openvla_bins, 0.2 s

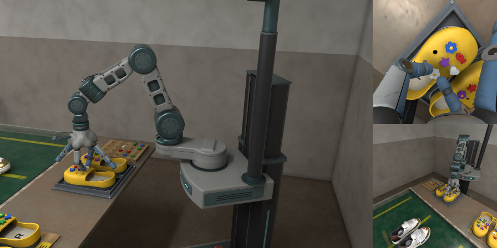R -401 164 1309, -1 93 37, 23 -36 90, 16, tips 0 -18 157, 120 0 142, 0 18 157, -120 0 142. Base. Camera 722, 2 -93 -37

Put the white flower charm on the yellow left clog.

128 129 129 128 128 128 21 128 128 128 128 128 128 128 128 128 128 128 128 128 128 128
